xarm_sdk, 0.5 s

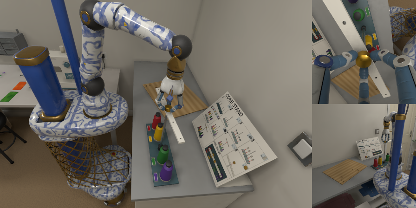R 411 -207 1179, 0 1 -100, -69 73 1, 27, tips 0 -22 146, 18 10 146, -19 11 145. Base. Camera 274 -671 1603, 13 74 -66, 99 -10 9
arm.set_servo_cartesian([411.5, -207.1, 1179.2, 179.7, 0.3, -136.7])
arm.set_gripper_position(160)
arm.move_thumb(0.0, -21.9, 146.0)
arm.move_index(18.2, 10.5, 145.6)
arm.move_middle(-18.5, 10.6, 145.3)
base.move(0.0, 0.0, 0.0)

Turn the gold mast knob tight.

arm.set_servo_cartesian([411.6, -207.1, 1179.2, 179.6, 0.3, -165.6])
arm.set_gripper_position(53)
arm.move_thumb(0.0, -10.9, 141.7)
arm.move_index(6.7, 3.7, 140.0)
arm.move_middle(-7.8, 3.9, 140.8)
